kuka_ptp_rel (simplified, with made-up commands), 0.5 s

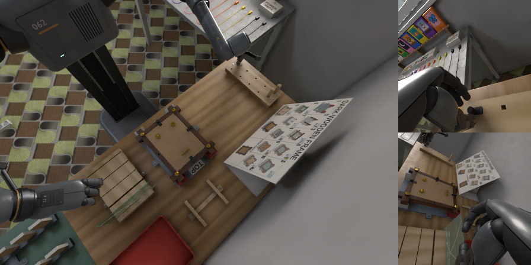R joints 67 95 -61 114 120 -54 -30, 541 -259 247, 1 1 -100, 49 87 1, 9, tips 17 28 108, 25 64 109, 6 44 75, -13 40 66. L joints 2 65 -15 102 35 -109 129, 422 554 46, -2 0 -100, 42 -91 -1, 25, tips 17 -27 124, 26 -69 125, 6 -68 124, -13 -40 66. Torso joints 657. Base. Camera 751 -66 805, -22 26 -94, 68 73 4

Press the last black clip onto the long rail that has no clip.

R: PTP_REL {A1 0.01, A2 -0.05, A3 -0.01, A4 -0.06, A5 -0.02, A6 -0.02, A7 0.00}
R: GRIP(8.6)
L: PTP_REL {A1 0.36, A2 -0.66, A3 -0.96, A4 -0.96, A5 -0.64, A6 0.76, A7 0.17}
L: GRIP(8.1)
L: SET_thumb({thumb_x 0.1, thumb_y -6.1, thumb_z 0.0})
L: SET_index({index_x -0.5, index_y 6.6, index_z 0.0})
L: SET_middle({middle_x 0.0, middle_y 7.3, middle_z 0.1})
